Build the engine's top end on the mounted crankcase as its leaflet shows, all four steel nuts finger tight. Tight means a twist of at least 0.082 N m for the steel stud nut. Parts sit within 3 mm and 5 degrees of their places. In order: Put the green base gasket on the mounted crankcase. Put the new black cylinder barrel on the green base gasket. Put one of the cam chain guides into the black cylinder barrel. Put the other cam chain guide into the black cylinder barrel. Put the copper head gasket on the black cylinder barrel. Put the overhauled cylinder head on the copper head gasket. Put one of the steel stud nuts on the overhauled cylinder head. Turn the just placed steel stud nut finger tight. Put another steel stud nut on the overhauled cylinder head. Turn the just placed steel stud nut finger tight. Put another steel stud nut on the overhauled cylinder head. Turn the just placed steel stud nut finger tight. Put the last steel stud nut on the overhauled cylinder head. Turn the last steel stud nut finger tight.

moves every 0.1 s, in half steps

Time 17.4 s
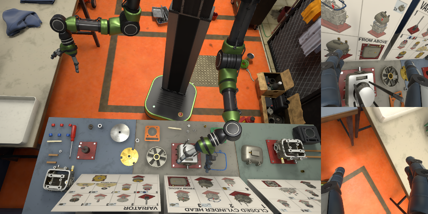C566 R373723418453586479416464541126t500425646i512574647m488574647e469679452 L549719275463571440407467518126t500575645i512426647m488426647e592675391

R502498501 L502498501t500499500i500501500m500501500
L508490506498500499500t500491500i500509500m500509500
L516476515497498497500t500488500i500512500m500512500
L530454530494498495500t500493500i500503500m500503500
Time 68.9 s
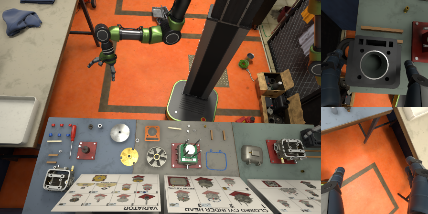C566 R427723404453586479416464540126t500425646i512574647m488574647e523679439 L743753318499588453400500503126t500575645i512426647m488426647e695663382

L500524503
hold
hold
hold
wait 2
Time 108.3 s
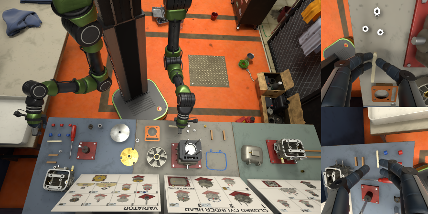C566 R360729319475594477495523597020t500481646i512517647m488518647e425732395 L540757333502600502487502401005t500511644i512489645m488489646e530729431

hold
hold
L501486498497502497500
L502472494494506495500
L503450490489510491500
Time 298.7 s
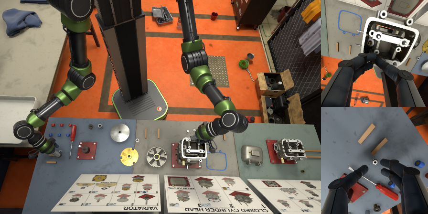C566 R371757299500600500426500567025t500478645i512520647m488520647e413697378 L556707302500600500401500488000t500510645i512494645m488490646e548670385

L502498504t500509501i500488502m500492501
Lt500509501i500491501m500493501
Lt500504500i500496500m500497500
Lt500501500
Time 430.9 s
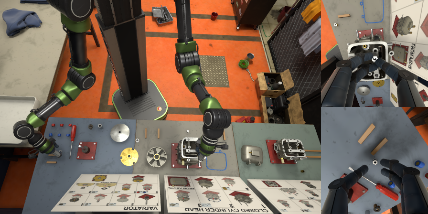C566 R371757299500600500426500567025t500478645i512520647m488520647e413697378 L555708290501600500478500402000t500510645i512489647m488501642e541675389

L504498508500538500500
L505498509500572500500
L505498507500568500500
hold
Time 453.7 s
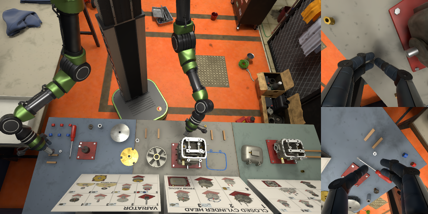C566 R371737299500600500426500567025t500478645i512520647m488520647e412677378 L554761329500600501441500419000t500508645i512492647m488492647e538674419

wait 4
L502498501
hold
hold
Li500507497
hold
hold
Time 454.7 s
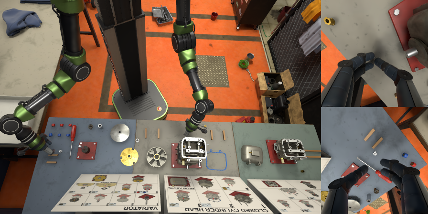C566 R371737299500600500426500567025t500478645i512520647m488520647e412677378 L554761329500600501441500419000t500508645i512492647m488492647e538674419

L500486503498498499500
L500468503496498499500
L501444506491494498500
L500424510488492498500
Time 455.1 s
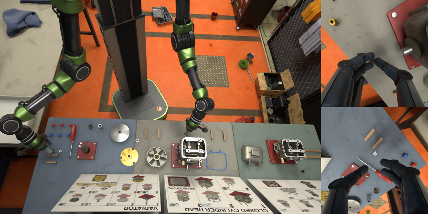C566 R371737299500600500426500567025t500478645i512520647m488520647e412677378 L554758329500600499442499419000t500508645i512492647m488492647e537676422

L498404512486490499500
L500392510486488499500
L498384506487486500500
L494382501488484498500
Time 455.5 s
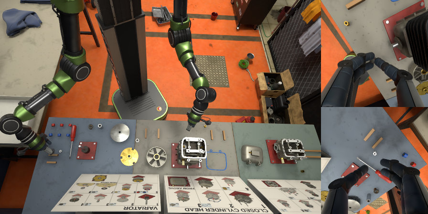C566 R371737299500600500426500567025t500478645i512520647m488520647e412677378 L554739330502599490448492415000t500508645i512492647m488492647e534678432

L492382494490480500500
L489382488493478502500
L487382484495476503500
L482384480496474505500
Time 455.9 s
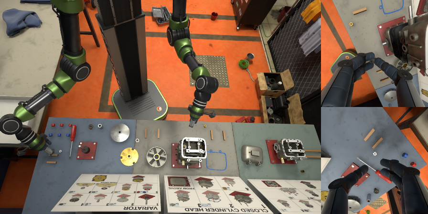C566 R371737299500600500426500567025t500478645i512520647m488520647e412677378 L552718328503599485459488410000t500508645i512492647m488492647e533679433

L480390471499472504500
L479402459502472504500
L477428440506474505500
L474458422512478505500
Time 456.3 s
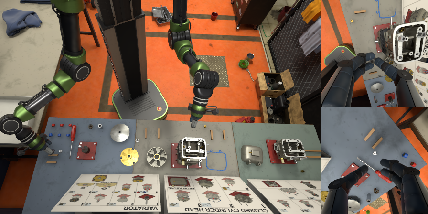C566 R371737299500600500426500567025t500478645i512520647m488520647e412677378 L549701321503599486474488404000t500508645i512492647m488492647e533677425

L474484412517480504500
L474502412519484505500
L479514428515486504500
L485522449510490503500
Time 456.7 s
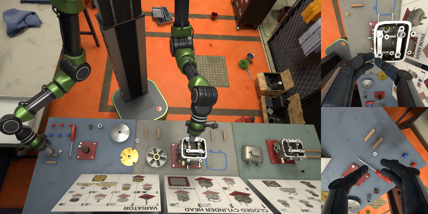C566 R371738298500600500426500567025t500478645i512520647m488520647e412677378 L544701305501600497485498401000t500508645i512492647m488492647e534669407

L490524474
L498524490
L500516500500500500500
hold
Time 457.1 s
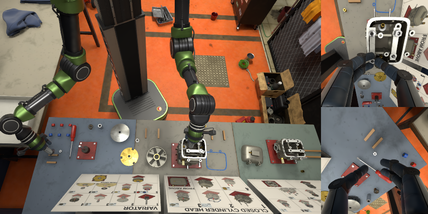C566 R371737299500600500426500567025t500478645i512520647m488520647e413677378 L543705302500600500487500401000t500508645i512492647m488492647e534667403

hold
L500500503
hold
hold
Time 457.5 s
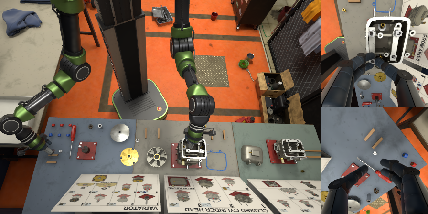C566 R371737299500600500426500567025t500478645i512520647m488520647e412677378 L543705302500600500487500401000t500508645i512492647m488492647e534667403

hold
hold
L502498504
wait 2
L502500504
L502504504
L502508504
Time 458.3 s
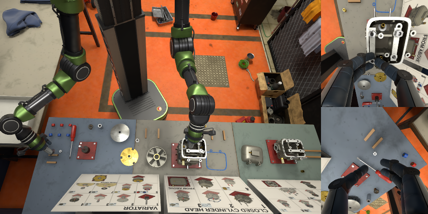C566 R371737299500600500426500567025t500478645i512520647m488520647e412677378 L543706302500600500487500401000t500508645i512492647m488492647e534667403

L500510503
hold
hold
L502502504
hold
L500498503
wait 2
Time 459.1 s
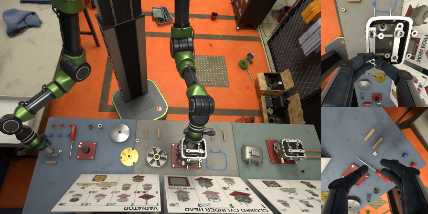C566 R371737299500600500426500567025t500478645i512520647m488520647e412677378 L543707302500600500487500401000t500508645i512492647m488492647e534667404

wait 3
L502502504
L500502503500508500500
L500504503500546500500
L499502504500588500500
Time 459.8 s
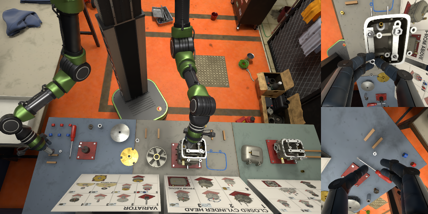C566 R371737299500600500426500567025t500478645i512520647m488520647e412677378 L543707302501600500473500404000t500509645i512492646m488492646e534667403

L498502506500620500500
L498502506500634500500
L499502507500638503500
L499502507500638503500
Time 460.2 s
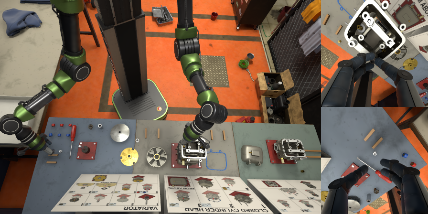C566 R371737299500600500426500567025t500478645i512520647m488520647e412677378 L542707302502600500413501450000t500509645i512492646m488493646e539662397

L502502507500638503500
L502502507500632503500i500505498m500504498
L501500506500594503500
hold
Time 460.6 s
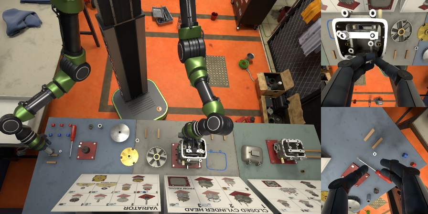C566 R371737299500600500426500567025t500478645i512520647m488520647e412677378 L542707303500600499401501516000t500509645i512493646m488493646e541652386

hold
L502500504502504501500
hold
hold
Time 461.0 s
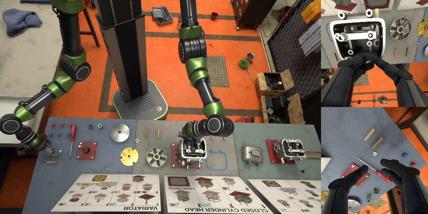C566 R371737299500600500426500567025t500478645i512520647m488520647e413677378 L542707303500600500402500519000t500509645i512492646m488493646e542651385

hold
L502498504
L502494504
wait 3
Lt500496498i500503499m500502499
Lt500500499i500501500m500501500
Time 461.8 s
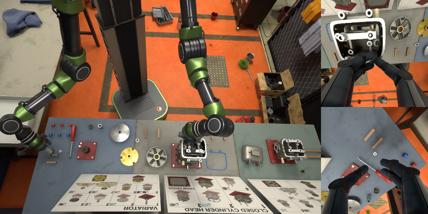C566 R371737299500600500426500567025t500478645i512520647m488520647e412677378 L542707303500600500402500519000t500509645i512492647m488492646e542651385

Lt500502500i500499500m500499500
Lt500503500i500497500m500497500
L500496503t500503500i500496500m500496500
Lt500508500i500491500m500491500
Lt500508500i500490499m500491500
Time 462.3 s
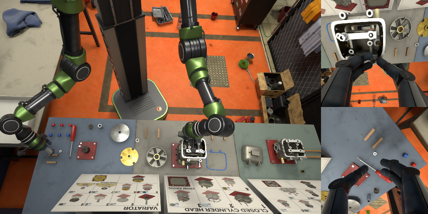C566 R371737299500600500426500567025t500478645i512520647m488520647e412677378 L542706303500600500402500519009t500514645i512487647m488488646e542651385

Li500493500
Li500497500
hold
L502498504500478500500
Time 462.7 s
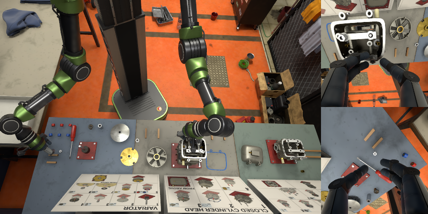C566 R371737299500600500426500567025t500478645i512520647m488520647e412677378 L542706303500600500402500519022t500520645i512481647m488481646e542651384

L505500504500438500500
L505500507500400500500
L506500508500380500500
L504498508498374499500
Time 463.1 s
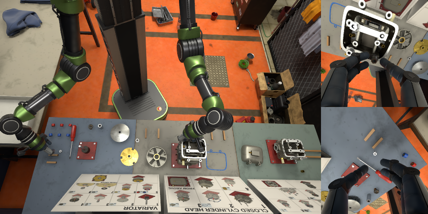C566 R371737299500600500426500567025t500478645i512520647m488520647e412677378 L543707303501600501404501471022t500520645i512481647m488481646e541658392

L505498507498372499500
L503498505497372500500
L503500505497372500500
L502500504497396500500
